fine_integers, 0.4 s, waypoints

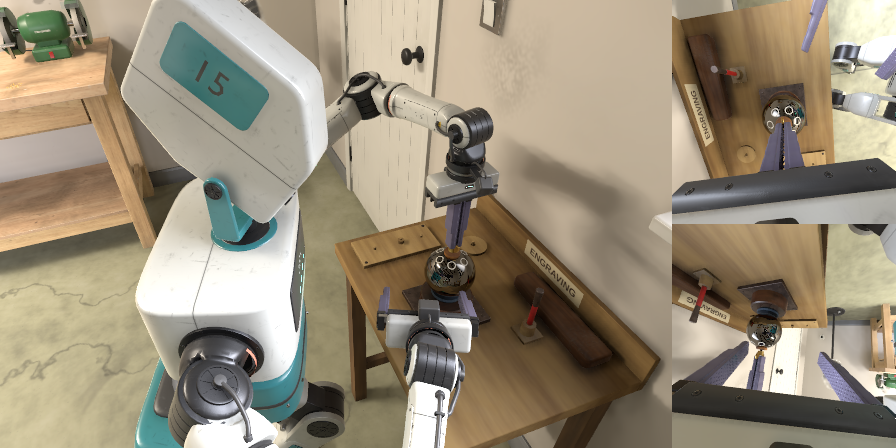R 365 45 191, 11 89 -44, -99 12 0, 128. L 444 184 207, 0 1 -100, -95 -33 0, 3. Base. Camera 238 -567 872, -4 78 -63, 100 1 -5
36541,4546,19148,-14257,16034,8879,12800,44435,18444,20730,-25545,18214,47,329,0,0,0

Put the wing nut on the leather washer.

36551,4543,19135,-14258,16037,8878,12800,44439,18444,20467,-18517,25334,25,0,-3,-5,-1
